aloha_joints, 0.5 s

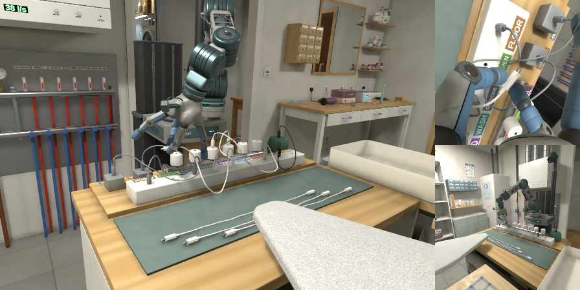R joints -23 49 26 102 41 56 140, 446 -213 941, -33 -24 -91, -90 37 23, 9, tips 0 -13 157, 102 0 153, 0 15 157, -104 0 152. Torso joints 587. Base. Camera 1180 -541 1180, -80 53 -28, 54 84 4
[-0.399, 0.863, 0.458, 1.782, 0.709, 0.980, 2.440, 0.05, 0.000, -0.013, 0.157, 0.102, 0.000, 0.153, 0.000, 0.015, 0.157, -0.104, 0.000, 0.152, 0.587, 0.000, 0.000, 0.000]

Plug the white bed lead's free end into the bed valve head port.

[-0.372, 1.357, 0.116, 2.039, -0.102, 1.084, 2.716, 0.00, 0.000, -0.009, 0.155, 0.098, 0.000, 0.155, 0.000, 0.007, 0.153, -0.097, 0.000, 0.156, 0.587, 0.000, 0.000, 0.000]
